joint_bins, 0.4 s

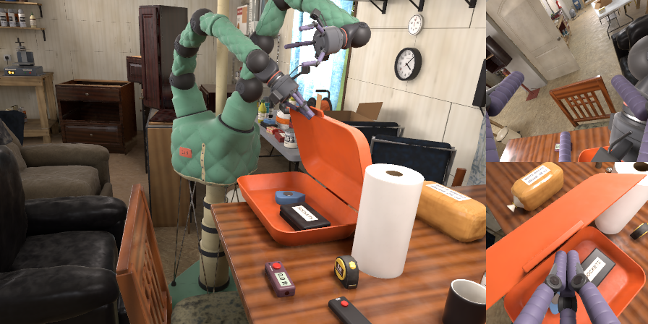R joints -65 49 19 66 45 27 80, 257 544 1260, -12 77 -63, 81 44 39, 2. L joints 77 -8 3 103 67 101 56, 311 495 1467, 83 -53 -18, -55 -84 -4, 102. Torso joints 374. Camera 1348 936 1497, -81 -47 -34, -52 86 4

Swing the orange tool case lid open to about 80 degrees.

115 142 113 117 96 134 171 0 127 128 128 128 128 127 128 255 128
